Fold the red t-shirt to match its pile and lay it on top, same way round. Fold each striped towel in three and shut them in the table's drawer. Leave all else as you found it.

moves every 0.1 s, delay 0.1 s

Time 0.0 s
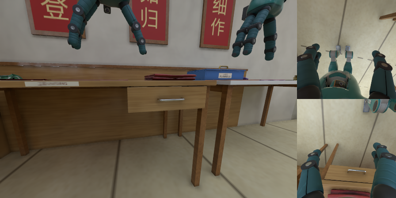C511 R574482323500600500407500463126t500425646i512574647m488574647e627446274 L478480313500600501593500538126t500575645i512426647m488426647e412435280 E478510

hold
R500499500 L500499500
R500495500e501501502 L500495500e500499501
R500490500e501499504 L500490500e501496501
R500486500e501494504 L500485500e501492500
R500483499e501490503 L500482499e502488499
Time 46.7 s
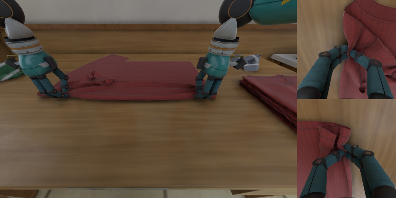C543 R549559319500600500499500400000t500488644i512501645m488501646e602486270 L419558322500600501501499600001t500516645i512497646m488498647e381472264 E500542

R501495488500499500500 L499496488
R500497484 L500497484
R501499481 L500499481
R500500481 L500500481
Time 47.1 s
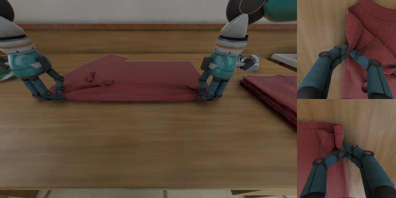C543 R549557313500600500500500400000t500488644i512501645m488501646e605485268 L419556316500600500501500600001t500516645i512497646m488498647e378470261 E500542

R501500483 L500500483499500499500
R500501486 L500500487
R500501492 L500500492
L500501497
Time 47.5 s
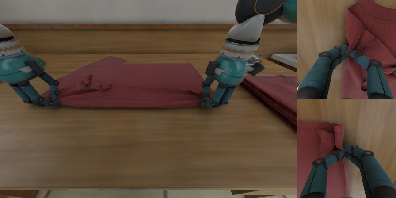C543 R549557307500600500500500400000t500488644i512501645m488501646e609485265 L419556310501600500501500600001t500516645i512497646m488498647e375468257 E500542

hold
hold
hold
R500500494 L500500495
R500500489 L500500489
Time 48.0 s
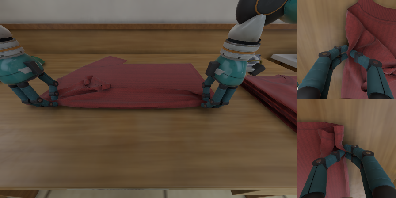C543 R549557307500600500500500400000t500488644i512501645m488501646e609485265 L419556309501600499501501600001t500516645i512497646m488498647e375468257 E500542

R501501485 L500500484
R500501481 L500501481
R500500478 L500501478
R501500476 L500500475
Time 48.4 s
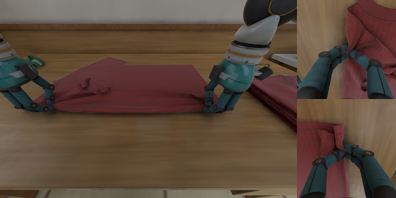C543 R549557301500600500500500400000t500488644i512501645m488501646e611485263 L419557303501600499501501600001t500516645i512497646m488498647e372467254 E500542

R501500474 L500500473
R501500473 L500500472500500501500
R500500472 L500500472
R500500472499501500500 L500500472
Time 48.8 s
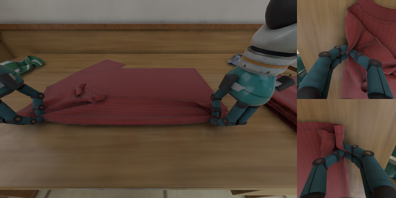C543 R549557290500600500500500400000t500488644i512501645m488501646e615486259 L419556292500600500501500600001t500516645i512497646m488498647e368465248 E500542

R501500474 L500500473
R501500476 L500500474e494492488
R501500477 L500501477
R500500480 L500500480
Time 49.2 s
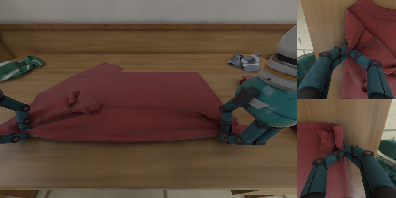C543 R549557279500600500499500400000t500488644i512501645m488501646e618486256 L419557280500600500501500600001t500516645i512497646m488498647e365463242 E500542

R500500484 L500500483
R500500487 L500500487
R500500492 L500500493
L500500497
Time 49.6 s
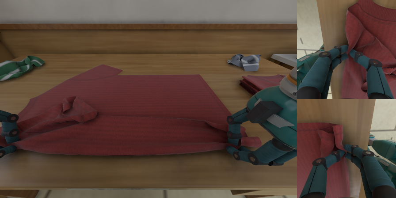C543 R549557271500600500499500400000t500488644i512501645m488501646e619487253 L419557273500600500501500600001t500516645i512497646m488498647e364461238 E500542

hold
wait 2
Ri500483490 Li500519489
R500501499t500516492i500492494m500489493 L500500499t500481491i500510493m500511493
Rt500501498i500509499m500508498 L500500498501500500500t500496497i500493498m500493498
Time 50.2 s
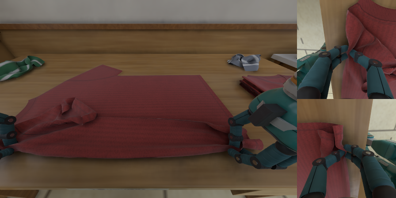C543 R549557270500600500499500400000t500488644i512501645m488501646e620487253 L419557272500600500501500600001t500516645i512497646m488498647e364461238 E500542

R500500497t500489501i500520501m500519500 L500500497t500507500i500481500m500481500
R500500496t500486502i500521502m500522501 L500500497t500510501i500480501m500480500
R500500496t500486503i500517502m500518502 L500499496t500512502i500483501m500481500
R500500496t500494501i500508501m500508501 L500499495t500505501i500493500m500492500
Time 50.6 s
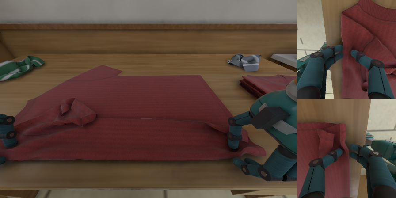C543 R548557269500600500499500400023t500478645i512519646m488519646e620487253 L419556271500600500501500600024t500522645i512480646m488481646e363461237 E500542

R501500496t500499500i500502500m500502500e501497500 L500500495m500498500
R501500495 L500500495t500499500i500501500
R500500494501499500500 L500500495
R500500492 L500500493
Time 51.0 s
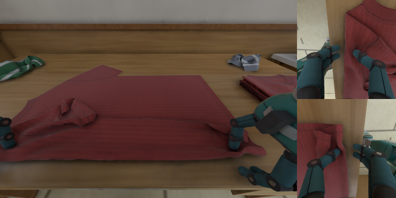C543 R549557267500600500499500400031t500475645i512523647m488523647e620487253 L419556269500600501501499600031t500525645i512476646m488476646e363460236 E500542

R501500491500500500500 L500500491
R502500489 L500500489
R502501486 L500500488
R502500484 L500500486
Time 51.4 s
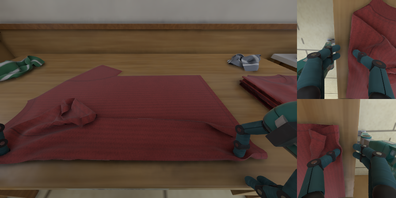C543 R549557263500600500499500400031t500475645i512523647m488523647e621487251 L419556265500600501501499600031t500525645i512477646m488477646e362460234 E500542

R503500484 L500500486
R502500490 L500500491
hold
hold
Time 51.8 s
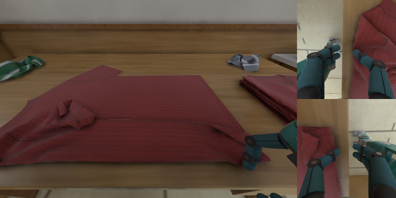C543 R550557258500600500499500400031t500475645i512523647m488523647e622488249 L419556260500600501501499600031t500525645i512477646m488477646e361459232 E500542

R500500500
hold
hold
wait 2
R494497501501498501500e497530487 L500497500
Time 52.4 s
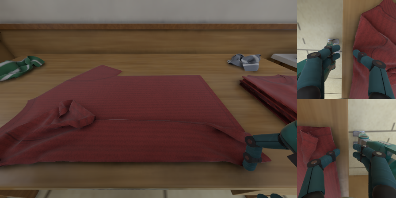C543 R550557258500600500499500400031t500475645i512523647m488523647e622488249 L419556260500600500501500600031t500525645i512477646m488477646e361459232 E500542

R494493502e493560469 L500494501
R501492501500501500500e488569458 L500493501
R504493502e482560462 L500493501
R503494502e476551470 L499493501
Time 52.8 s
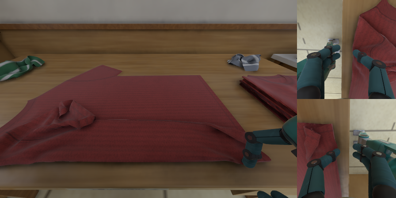C543 R549554258499600500500500400031t500475645i512523647m488523647e620507238 L418554261500600501501499600031t500525645i512477646m488477646e361458231 E500542

R502490503500501500500e480532485 L500490505
R502488504e491509501 L501482510
R501492503500500499500e498498506 L502482510
R501498501 L501491504499500500500
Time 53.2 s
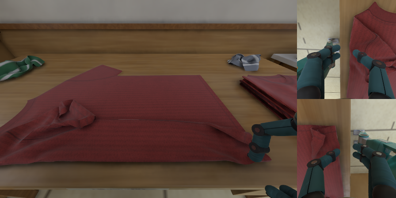C543 R550550259499600500499500400031t500475645i512523647m488523647e613520231 L419548264500600501501499600031t500524645i512477646m488477646e362455230 E500542

hold
L500501500
hold
R501500503e503496503 L505500506
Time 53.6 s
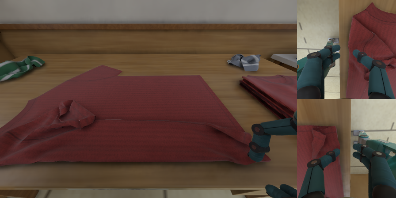C543 R550550259500600499499499400031t500475645i512523647m488523647e613520232 L419547264500600500501500600031t500524645i512477646m488477646e362454230 E500542

R504499508e509487507 L512499514
R506498513e512480510 L518499520
R506498514e512478511 L520499523
R506499513e511480509 L519499523
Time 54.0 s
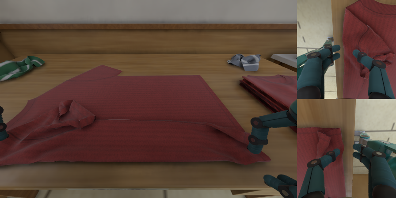C543 R552550263500600500499500400031t500475645i512523647m488523647e616515235 L425547270500600500501500600031t500524645i512477646m488477646e364457237 E500542

R506499512e509484506 L518500521
R505499513e507486505 L517499519
R505500512e506487504 L515500517
R505503511e505489503 L514504515
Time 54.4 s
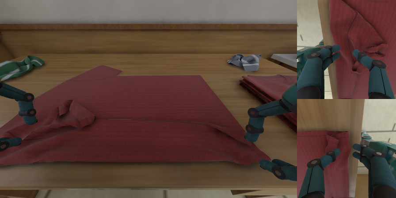C543 R554549268500600500499500400031t500475645i512523647m488523647e620508238 L432546279500600500501500600031t500524645i512477646m488477646e368462248 E500542

R504506510e505491502 L512509513
R503510509e504492502 L511514512
R504513508e504494501 L510517511
R503514508e502498499 L509517511e509510512
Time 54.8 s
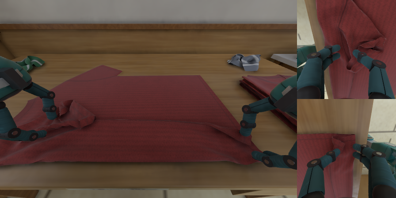C543 R556552273500600500499500400031t500475645i512523647m488523647e621504239 L438551285500600500501500600031t500524645i512477646m488477646e373466255 E500542

R502512509 L507514511
R501507510 L506508514
R500506509 L505506514
R499503510 L505503517
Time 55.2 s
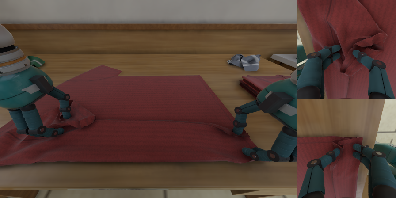C543 R557557276500600500499500400031t500475645i512523647m488523647e621504239 L440556290500600500501500600031t500524645i512477646m488477646e377470260 E500542

R499501511 L504501518
R500500512 L504501519
R500500512 L505500520
R500500513 L506500521
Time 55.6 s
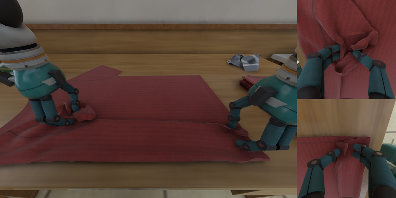C543 R557558281500600500499500400031t500475645i512523647m488523647e620504242 L442557298500600500501500600031t500524645i512477646m488477646e381472263 E500542

R500499513 L506500521
R500500513 L506500521
R500500514 L505500522
R499500515 L505500522
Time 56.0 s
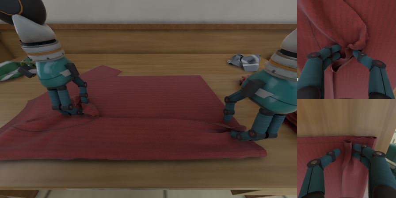C543 R557558287500600500499500400031t500475645i512523647m488523647e618504244 L445557307500600500501500600031t500524645i512477646m488477646e386474268 E500542

R499500515 L505500521
R500500515 L504500520
R500500515 L503501520
R500500515 L503501519
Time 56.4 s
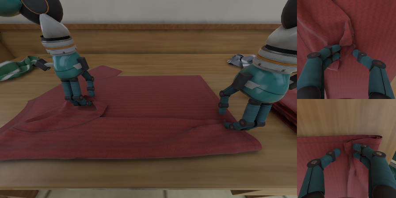C543 R557557293500600500499500400031t500475645i512523647m488523647e616504248 L447556316500600500501500600031t500524645i512477646m488477646e391475271 E500542

R500500516 L503500518
R500499517 L501499517
R500498516 L500498516e508497506
R500495516 L499495515
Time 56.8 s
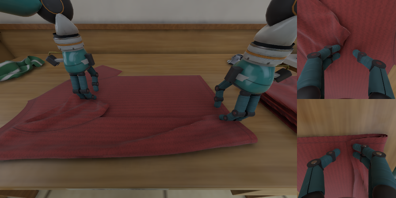C543 R557557300500600499499499400031t500475645i512523647m488523647e613503251 L448556323500600499501501600031t500524645i512477646m488477646e395476274 E500542

R499492517 L500492514
R499489517501500500500 L499490513
R500487517 L499488513
R501486517 L499487512
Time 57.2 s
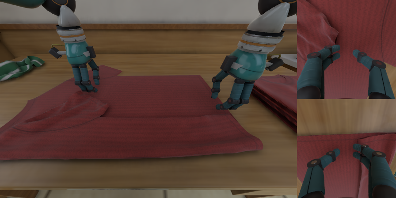C543 R557553307500600500499500400031t500475645i512523647m488523647e611501256 L447553329500600500501500600031t500524645i512477646m488477646e398474277 E500542

R500485517 L499486512
R500485517 L498487510
R500486516 L498487509
R500489512 L498490507
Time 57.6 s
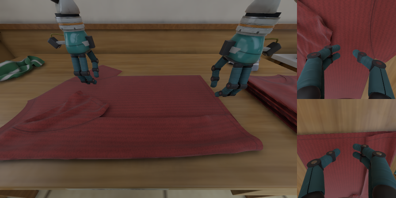C543 R558547315500600500499500400031t500475645i512523647m488523647e608498260 L447547334500600500501500600031t500524645i512477646m488477646e400472278 E500542

L499495504
R500499501
hold
hold
B502501495
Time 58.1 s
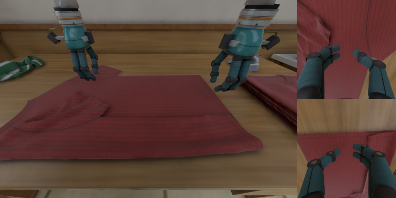C543 R558545317499600500499500400031t500475645i512523647m488523647e607496262 L447545336500600500501500600031t500524645i512477646m488477646e401471279 E500542

B509506481
B518512463
L499502502500500499500 B525516449
B527517444
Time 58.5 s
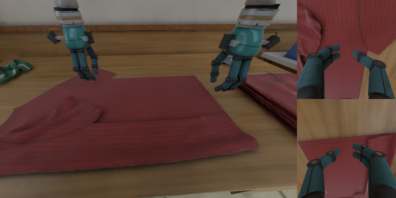C543 R558545317499600501499501400031t500475645i512523647m488523647e606496264 L447545336500600500501500600031t500524645i512477646m488477646e400471276 E500542

B525516448
B519512461
B509506481
hold
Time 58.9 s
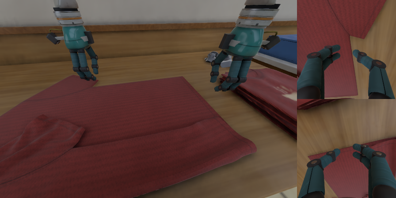C543 R558545317499600500499500400031t500475645i512523647m488523647e607496262 L447545335501600500501500600031t500524645i512477646m488477646e401471277 E500542

hold
hold
hold
hold
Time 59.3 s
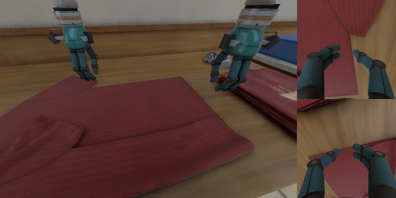C543 R558545317499600500499500400031t500475645i512523647m488523647e607496263 L447545336500600500501500600031t500524645i512477646m488477646e401471279 E500542

hold
hold
R496499505500499500500t500499500i500501500m500501500 L494499501500499500500t500501500i500499500m500499500
R491499511500497500500 L486499502500497500500
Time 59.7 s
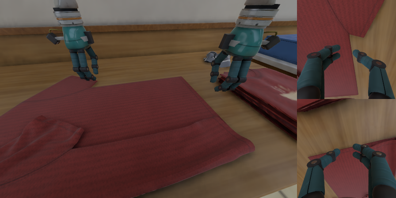C543 R557545317499600500499500400031t500475645i512523647m488523647e607496262 L447545336500600500501500600031t500524645i512477646m488477646e401471278 E500542

R488500515500496500500 L479500503500496500500
R486500517500496500500 L477501504500496500500
R484500520500495500500 L474500506500495500500
R483500523501494499500 L473500508500494500500
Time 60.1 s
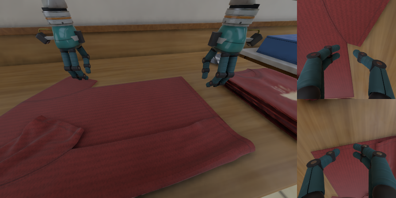C543 R552545324499600500505500400032t500475645i512524647m488524647e601495267 L437545337500600500495500600032t500525645i512476646m488476646e397471276 E500542

R483500525501494499500 L471501509500494500500
R483500526500493500500 L470501510500494500500
R483500526500493500500 L470501511500494501500
R484501526501494500500 L472501512500494501500
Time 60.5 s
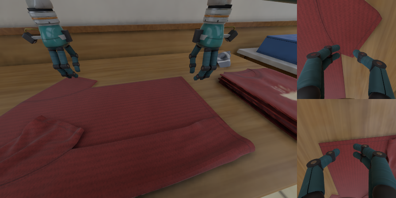C543 R545545335500600499515499401033t500475645i512524647m488524647e590493275 L425545341501600500486500599032t500525645i512476646m488476646e395471275 E500542

R486503525501496500500 L475503513500495500500
R487505524 L478505513
R489508522501499500500 L480509513
R491510519 L482511513
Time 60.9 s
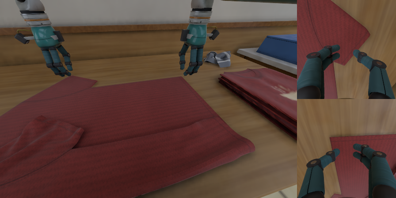C543 R539547346500600500519500402033t500475645i512524647m488524647e577489280 L414547347501600500480500598032t500525645i512476646m488476646e396473276 E500542

R493510516 L487511511
R495508512 L490508509
R497504507 L494505505
R499502502
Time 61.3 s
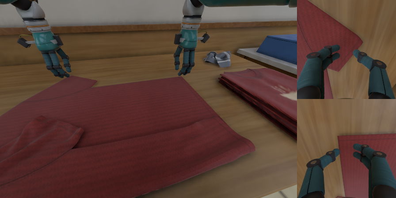C543 R537551351500600500520500402033t500475645i512524647m488524647e566487283 L409551351500600500480500598032t500525645i512476646m488476646e402476278 E500542

hold
hold
R501504500 L500504501
R501509501 L499508502
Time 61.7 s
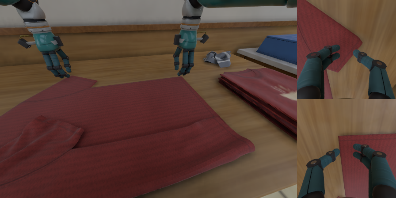C543 R537551352500600501520501402033t500475645i512524647m488524647e565487283 L409551351500600500480500598032t500525645i512476646m488476646e402477279 E500542

R501513501 L498512503500499500500
R501514501 L498513504
R502513500 L498512503
R501511500 L499510502
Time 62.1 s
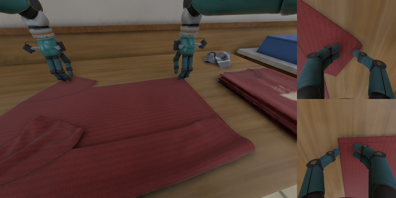C543 R537556352500600500520500402033t500475645i512524647m488524647e564488283 L408556353500600500479500598032t500525645i512476646m488476646e406479280 E500542

R500506500
L500502501
R500500500499500499500
hold
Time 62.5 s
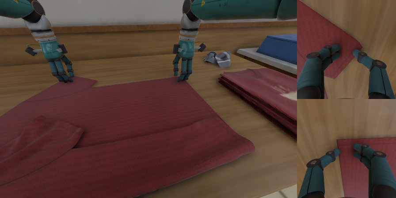C543 R538559352500600500520500402033t500475645i512524647m488524647e563489283 L408558353500600500479500598032t500525645i512476646m488476646e409481281 E500542

R500500500500500500500
Lm500501501
L500501500i500501501
Lt500501501
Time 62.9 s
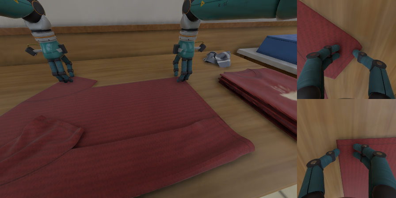C543 R538559352500600500520500402033t500475645i512524647m488524647e562489283 L408558353500600500479500598032t500525645i512476646m488476647e409481281 E500542

hold
R500500501 Lm500501500
R499500502
hold
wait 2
